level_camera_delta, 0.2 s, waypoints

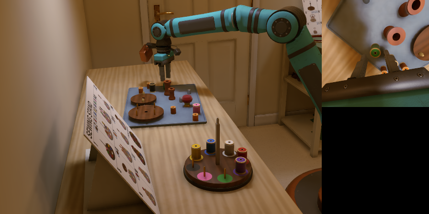R -10 528 1611, 1 100 -1, -50 0 -86, 42. Camera 601, -2 39 92, 100 6 0

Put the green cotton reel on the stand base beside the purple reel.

R500529500
